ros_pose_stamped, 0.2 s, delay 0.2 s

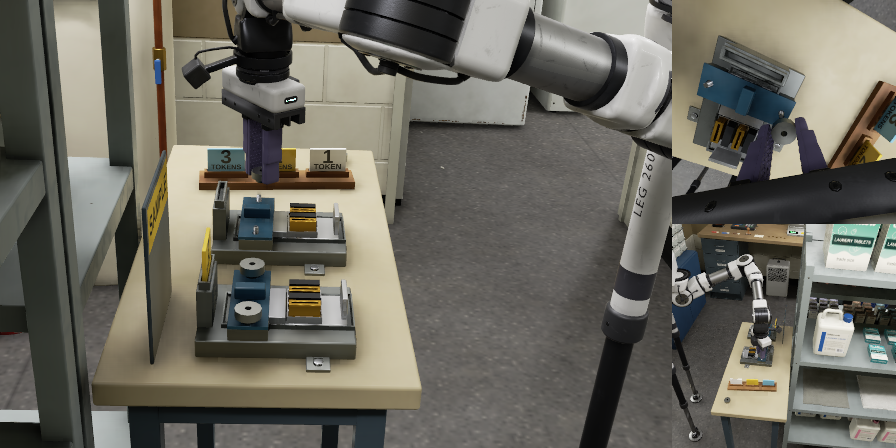R 584 -338 80, -1 -1 -100, 31 -95 0, 25. Base. Camera 892 637 511, -35 -83 -44, -93 37 5
pose: {position: {x: 0.5836, y: -0.3383, z: 0.0802}, orientation: {x: 0.988, y: 0.157, z: -0.003, w: 0.002}}
gripper: {position: 0.0252}
base: {forward: 0.0000, left: 0.0000, turn_left: 0.000}

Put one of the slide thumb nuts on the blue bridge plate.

pose: {position: {x: 0.5889, y: -0.3347, z: 0.0671}, orientation: {x: 0.976, y: 0.218, z: -0.002, w: 0.001}}
gripper: {position: 0.0142}
base: {forward: 0.0000, left: -0.0002, turn_left: 0.000}
